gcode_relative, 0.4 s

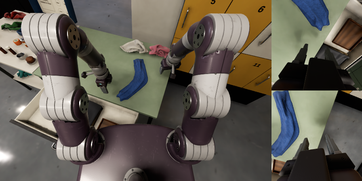R 498 -195 260, 27 0 -96, 13 -99 4, 60. L 397 175 233, 1 0 -100, -100 9 -1, 60. Base. Head 0 60. Camera 9 0 864, 50 0 -87, 0 -100 0

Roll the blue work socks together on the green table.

T2 G91 G1 X-7.5 Y-24.3 Z-21.4 A-0.6 B-2.1 C-14.9 S59.7
